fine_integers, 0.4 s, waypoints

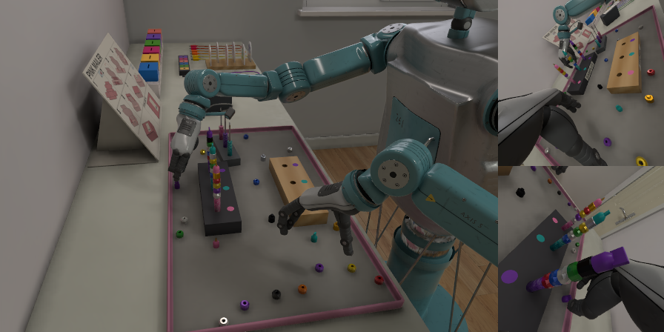R 708 -63 54, 24 -8 -97, 34 94 1, 13, tips 15 27 125, 15 66 125, 6 43 75. L 466 239 88, 0 0 -100, -76 65 0, 96, tips 15 12 123, 21 -106 124, 4 -106 125. Base. Camera 686 693 547, -17 -83 -54, -98 18 3
70780,-6255,5378,5034,28407,-570,1315,1477,2657,12451,1533,6602,12505,610,4341,7458,46610,23857,8777,-13191,28503,60,9600,1522,1198,12310,2118,-10567,12424,410,-10621,12529,0,0,0

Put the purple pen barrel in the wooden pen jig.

71543,-6544,2012,5043,28416,-573,1322,1518,2828,12454,1446,6652,12552,603,4333,7460,46612,23852,8774,-13191,28504,60,9600,1522,1198,12310,2118,-10567,12424,410,-10621,12529,-2,-2,0
